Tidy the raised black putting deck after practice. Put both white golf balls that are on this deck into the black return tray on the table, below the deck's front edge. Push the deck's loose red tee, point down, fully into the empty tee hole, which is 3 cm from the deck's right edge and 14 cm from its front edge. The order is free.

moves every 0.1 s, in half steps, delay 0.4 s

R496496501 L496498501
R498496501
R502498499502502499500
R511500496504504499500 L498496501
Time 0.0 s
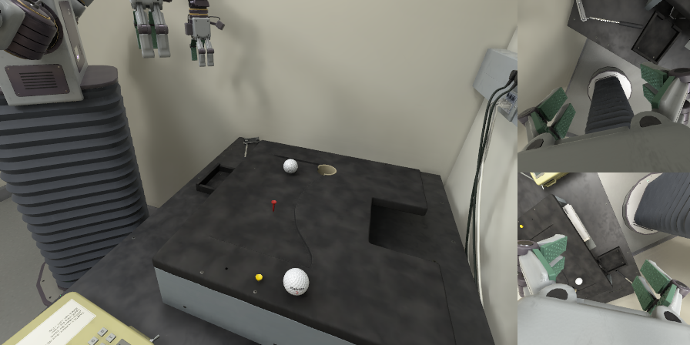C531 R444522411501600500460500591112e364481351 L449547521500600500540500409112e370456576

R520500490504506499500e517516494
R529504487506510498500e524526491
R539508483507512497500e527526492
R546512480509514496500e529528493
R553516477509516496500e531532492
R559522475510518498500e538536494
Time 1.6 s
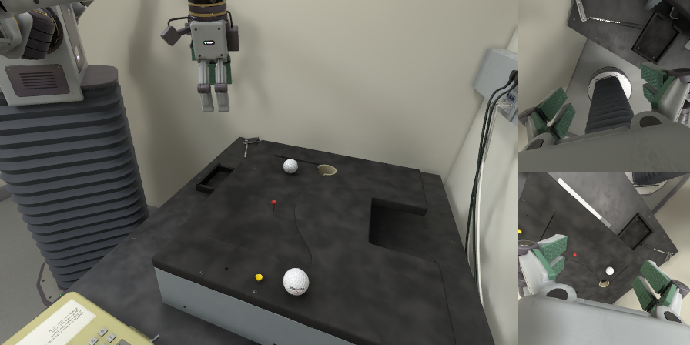C531 R482542395505598518498482598112e386502348 L449547521500600500540500409112e370456576

R547572482491518504500
R541568484491516504500
R537560484490514502500e543526524
R533552485489512500500e540518526 Le509502496
R527544487489510500500e538514522
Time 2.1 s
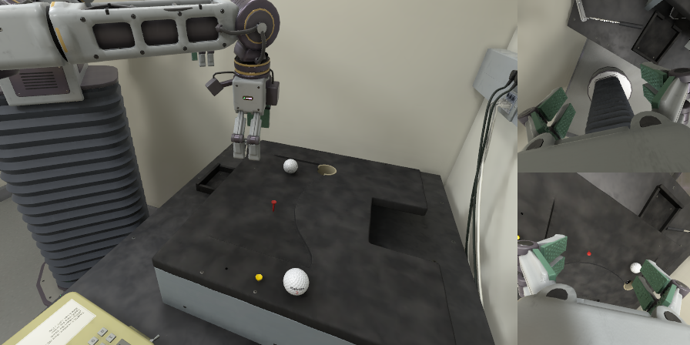C531 R500563387503599516519484597112e400512353 L449546521500600500540500409112e370456576

R522538491489510500500e535516523
R519528493489508500500e532514522
R512520493492506501500
R509514495494504500500
R503508497
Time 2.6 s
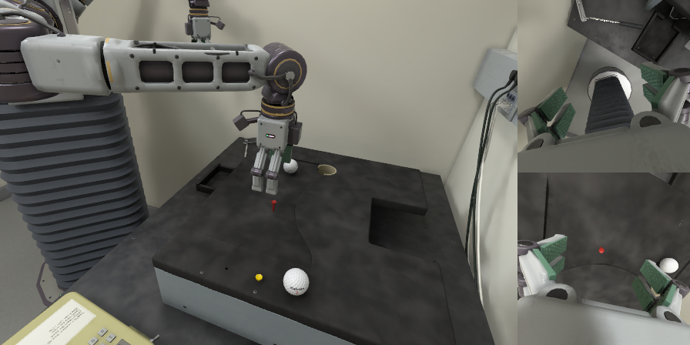C531 R511580383500600507532493595112e410518359 L449547521500600500540500409112e370456576

R500502500
hold
hold
hold
hold
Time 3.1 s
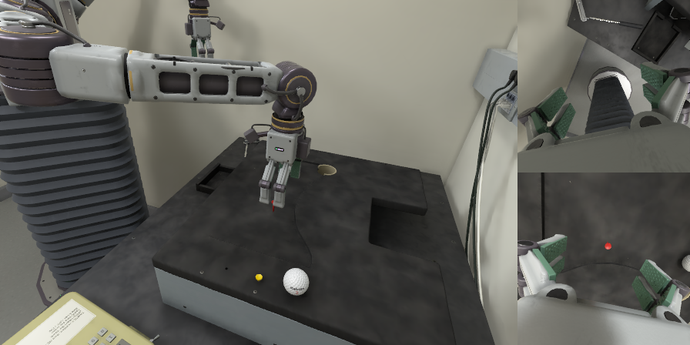C531 R515587381500600500537500593112e415520363 L449546521500600500540500409112e370456576

R496494501
R494492502
R494492502
R494494502
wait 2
R498496501500500500460
